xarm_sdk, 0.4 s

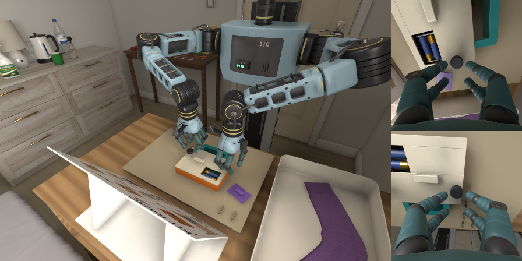R 444 -93 76, -6 1 -100, 6 -100 -1, 31, tips 19 -23 131, 19 24 131, -19 24 131, -19 -23 131. L 466 73 74, 0 2 -100, -98 19 0, 31, tips 19 24 131, 19 -24 131, -19 -23 131, -19 23 131. Base. Camera 914 242 563, -67 -45 -59, -53 85 -4
right.set_servo_cartesian([443.9, -93.3, 76.2, -179.4, 3.7, 3.5])
right.set_gripper_position(233)
right.move_thumb(18.7, -23.3, 130.7)
right.move_index(18.6, 23.5, 131.1)
right.move_middle(-18.6, 23.8, 130.8)
right.move_ring(-18.6, -23.2, 130.8)
left.set_servo_cartesian([466.1, 73.3, 74.2, -180.0, 1.3, -101.1])
left.set_gripper_position(238)
left.move_thumb(18.8, 23.7, 131.0)
left.move_index(18.6, -23.7, 130.9)
left.move_middle(-18.6, -23.3, 130.9)
left.move_ring(-18.6, 23.3, 130.9)
base.move(0.0, 0.0, 0.0)

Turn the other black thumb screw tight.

right.set_servo_cartesian([454.4, -109.4, 75.5, -180.3, 1.2, 64.1])
right.set_gripper_position(230)
right.move_thumb(18.7, -23.1, 130.6)
right.move_index(18.6, 23.2, 131.0)
right.move_middle(-18.6, 23.8, 130.7)
right.move_ring(-18.6, -23.5, 130.9)
left.set_servo_cartesian([447.7, 66.0, 70.7, -180.1, 1.4, -35.4])
left.move_thumb(18.8, 24.2, 131.0)
left.move_index(18.6, -23.8, 130.9)
left.move_middle(-18.6, -23.6, 131.0)
left.move_ring(-18.6, 23.6, 131.0)
base.move(-0.1, 0.1, 0.0)
